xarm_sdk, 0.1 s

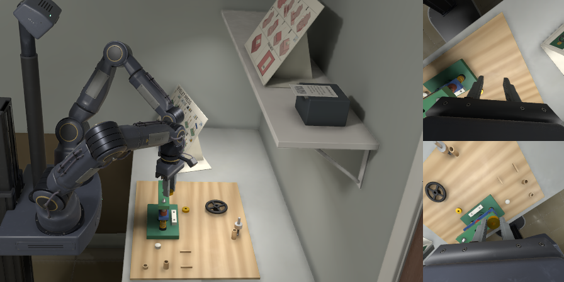R 424 -111 211, 1 0 -100, -54 -84 -1, 28. L 436 154 139, 0 0 -100, 59 81 0, 44. Base. Camera 354 -1588 1190, 12 88 -47, 99 -9 8
right.set_servo_cartesian([423.7, -110.8, 211.1, -179.7, -0.1, -32.7])
right.set_gripper_position(214)
left.set_servo_cartesian([436.3, 154.0, 138.8, 179.9, -0.2, 143.7])
left.set_gripper_position(339)
base.move(0.0, 0.0, 0.0)

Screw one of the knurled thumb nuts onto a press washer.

right.set_servo_cartesian([411.0, -89.6, 205.4, -179.7, -0.1, -22.7])
right.set_gripper_position(0)
left.set_servo_cartesian([438.4, 163.4, 114.0, 179.9, 0.2, 148.7])
base.move(-0.1, -0.1, 0.0)
